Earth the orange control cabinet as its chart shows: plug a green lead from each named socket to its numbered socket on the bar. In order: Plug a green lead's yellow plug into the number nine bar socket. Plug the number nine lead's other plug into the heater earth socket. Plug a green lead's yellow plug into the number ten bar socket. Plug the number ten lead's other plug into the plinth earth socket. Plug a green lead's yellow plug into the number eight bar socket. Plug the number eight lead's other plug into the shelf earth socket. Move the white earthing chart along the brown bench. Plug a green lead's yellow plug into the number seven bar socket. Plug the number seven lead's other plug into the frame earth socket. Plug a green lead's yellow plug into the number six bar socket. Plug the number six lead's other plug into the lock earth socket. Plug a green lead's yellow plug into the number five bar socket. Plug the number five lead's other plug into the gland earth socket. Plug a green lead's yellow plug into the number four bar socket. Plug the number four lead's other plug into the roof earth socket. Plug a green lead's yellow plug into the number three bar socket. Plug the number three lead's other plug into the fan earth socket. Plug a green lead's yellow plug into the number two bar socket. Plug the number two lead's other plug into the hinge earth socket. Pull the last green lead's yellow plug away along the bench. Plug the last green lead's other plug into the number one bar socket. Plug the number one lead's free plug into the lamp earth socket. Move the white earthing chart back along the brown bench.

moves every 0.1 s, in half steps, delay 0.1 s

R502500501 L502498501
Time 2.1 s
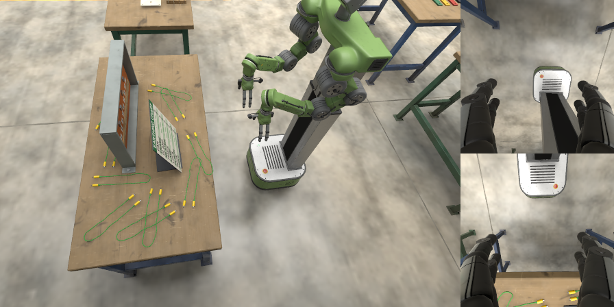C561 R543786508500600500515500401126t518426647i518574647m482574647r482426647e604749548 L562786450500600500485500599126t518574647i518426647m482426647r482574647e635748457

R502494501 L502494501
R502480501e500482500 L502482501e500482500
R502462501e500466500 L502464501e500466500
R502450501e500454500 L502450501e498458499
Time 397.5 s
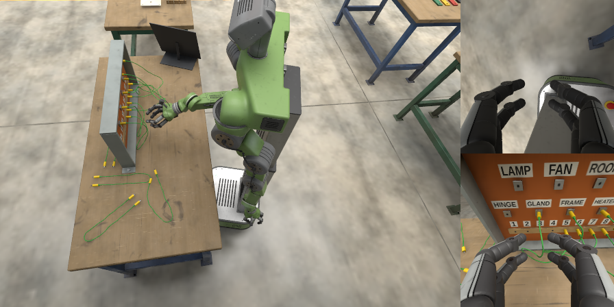C561 R420772448411544489487500599033t518475646i518525647m482525647r482475647e550745483 L565890349525596485405527512040t518528647i518472647m482472647r482528647e544753360

R554500493
R526502497
R506502499
hold
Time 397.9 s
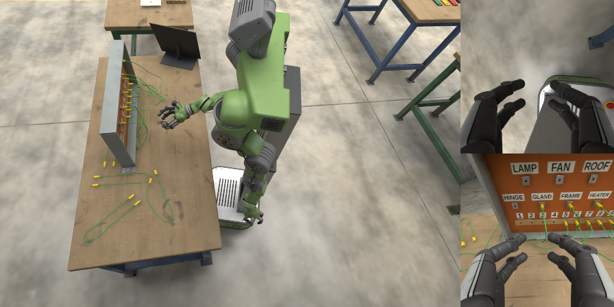C561 R430772447411544489488500599033t518475646i518525647m482525647r482475647e555743488 L565890349525596485405527512040t518528647i518472647m482472647r482528647e544753360

hold
hold
B497505506
B493515517
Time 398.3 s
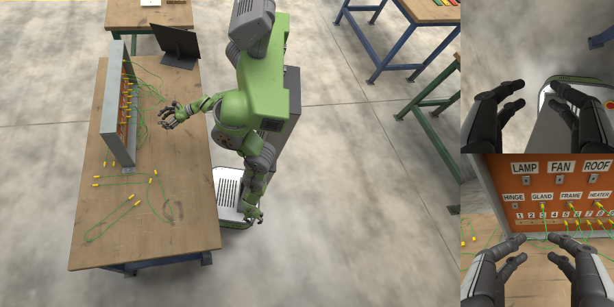C561 R430772446411544488487500599033t518475646i518525647m482525647r482475647e555743487 L566890348525596485405527512040t518528647i518472647m482472647r482528647e545753360

B487527530
B482536541
B477545551
B473551558
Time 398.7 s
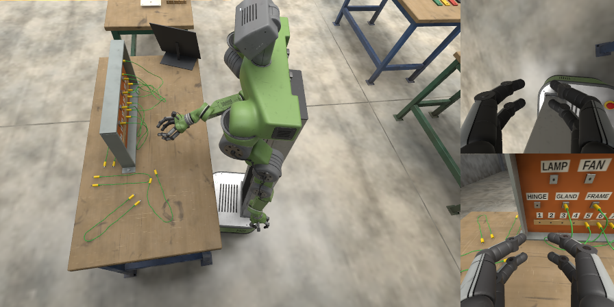C561 R433772419413545478476500597033t518475646i518525647m482525647r482475647e552743474 L579889337527595488404527501040t518528647i518472647m482472647r482528647e557753346

B470555563
B469558567
B469558568
B470556565
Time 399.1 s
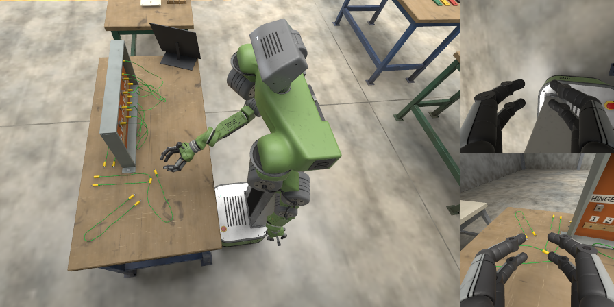C561 R446772373419544462457500590033t518475646i518525647m482525647r482475647e553743450 L605890321529596494405527482040t518528647i518472647m482472647r482528647e582753326

B472552560
B475548555
B479540546
B484531535
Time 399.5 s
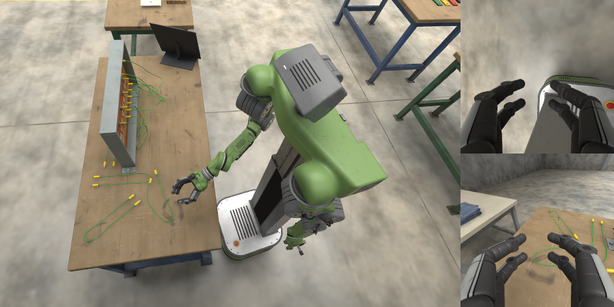C561 R465771337426544449443500582033t518475646i518525647m482525647r482475647e557743431 L630890312529596499409527467040t518528647i518472647m482472647r482528647e606753313

B490520523
B495510511
hold
hold
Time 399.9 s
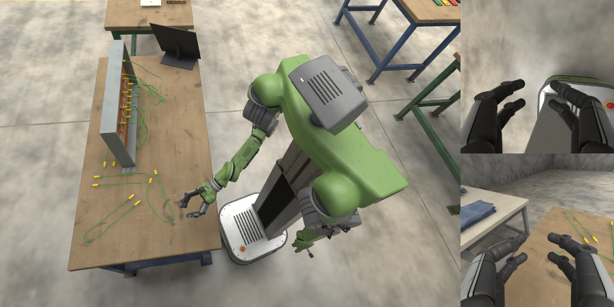C561 R471772328428544446440500580033t518475646i518525647m482525647r482475647e559743425 L637890310529596500411527463040t518528647i518472647m482472647r482528647e613753310

hold
hold
hold
hold
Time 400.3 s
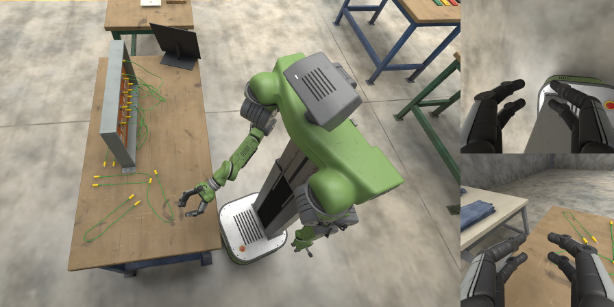C561 R470772329428544446440500580033t518475646i518525647m482525647r482475647e558743426 L636890310529596500411527463040t518528647i518472647m482472647r482528647e613753310

hold
hold
hold
B500498503
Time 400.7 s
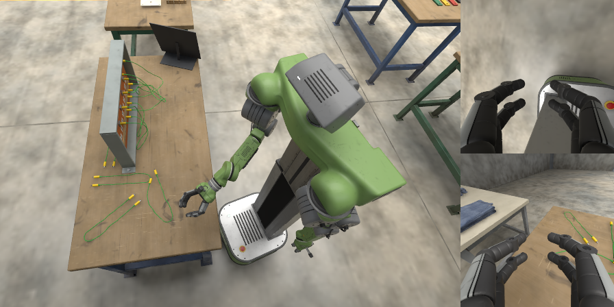C561 R470772329428544446440500580033t518475646i518525647m482525647r482475647e558743426 L636890310529596500411527463040t518528647i518472647m482472647r482528647e613753310

B499488513
B498474529
B498460544
B498451554
